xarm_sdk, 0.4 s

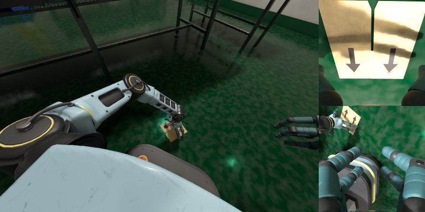R 409 -309 401, 1 43 -90, 0 -90 -43, 30, tips 19 -23 132, 19 23 131, -19 23 131, -19 -23 131. L 437 61 25, 0 0 -100, 56 83 1, 112, tips 19 86 119, 19 -86 119, -19 -87 118, -19 85 119. Base. Head 25 56. Camera 116 29 760, 51 24 -83, 42 -91 0
right.set_servo_cartesian([408.9, -308.7, 401.2, -154.8, -0.3, 0.0])
right.set_gripper_position(226)
right.move_thumb(18.6, -22.7, 131.5)
right.move_index(18.6, 23.3, 131.2)
right.move_middle(-18.6, 22.7, 131.2)
right.move_ring(-18.6, -22.8, 130.9)
left.set_servo_cartesian([437.2, 61.4, 24.9, 179.7, -0.1, 146.2])
left.set_gripper_position(850)
left.move_thumb(18.6, 86.1, 118.7)
left.move_index(18.6, -85.7, 118.9)
left.move_middle(-18.6, -86.8, 118.3)
left.move_ring(-18.6, 85.4, 119.1)
base.move(0.0, 0.0, 0.0)
head.move(24.9, 55.9)

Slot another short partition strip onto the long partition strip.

right.set_servo_cartesian([408.9, -308.6, 401.1, -154.8, -0.3, 0.0])
right.set_gripper_position(230)
right.move_thumb(18.6, -23.5, 131.8)
right.move_index(18.6, 23.3, 131.6)
right.move_middle(-18.6, 22.7, 131.6)
right.move_ring(-18.6, -23.5, 131.3)
left.set_servo_cartesian([436.2, 61.8, 7.4, 179.8, 0.0, 145.9])
left.move_thumb(18.6, 87.1, 118.2)
left.move_index(18.6, -85.8, 118.5)
left.move_middle(-18.6, -86.1, 118.5)
left.move_ring(-18.6, 85.8, 118.9)
base.move(0.0, 0.2, 0.0)
